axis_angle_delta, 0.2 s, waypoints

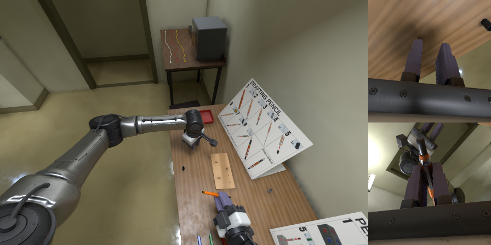R 402 47 168, 55 79 -25, -62 19 -76, 12. L 536 284 92, 0 -5 -100, -100 4 -1, 23. Base. Camera 216 51 751, 46 43 -78, 68 -74 0

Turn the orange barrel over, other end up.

right position: 0.4 -0.2 0.5; rotation: 0.54 0.80 -0.24 19.3; gripper: 0.0
left position: 1.3 1.4 -1.7; rotation: 0.26 -0.04 -0.96 5.9
base: 0.0 0.0 0.0
